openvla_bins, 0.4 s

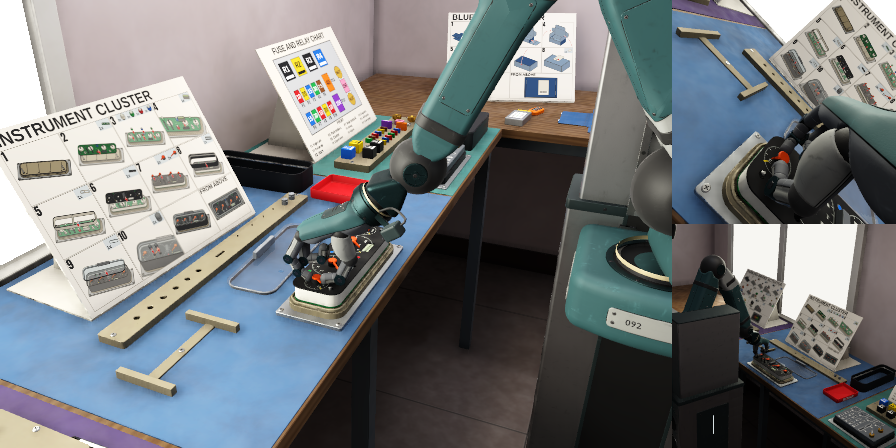R -30 87 907, -13 89 43, -96 -23 18, 4, tips 17 33 106, 18 59 109, 7 45 63. Base. Camera 514, -1 -90 -43

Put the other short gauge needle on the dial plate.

128 128 128 128 128 128 31 128 125 128 127 132 128 128 128 132 128 128 128
